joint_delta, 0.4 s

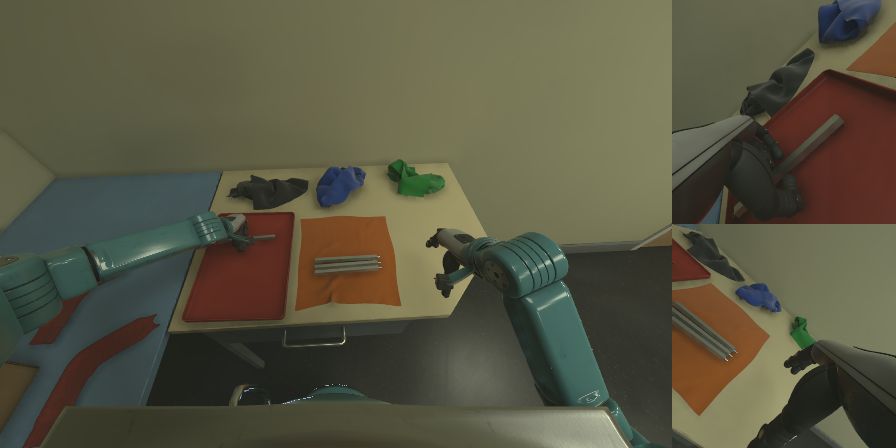R joints 3 22 -12 138 9 -95 24, 382 -223 953, 0 0 -100, 100 0 0, 96, tips 15 -12 123, 21 106 124, 4 106 125. L joints 56 42 -85 77 27 -43 69, 552 281 803, 1 0 -100, -100 -9 -1, 14, tips 17 -26 107, 17 -67 107, 6 -44 74. Torso joints 378. Base. Head 0 52. Camera 121 0 1428, 62 0 -78, 0 -100 0

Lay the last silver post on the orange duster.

R501500499499500500500500 L496495501488498507499500t500500500i500500500m500500500 B500500500 E500500
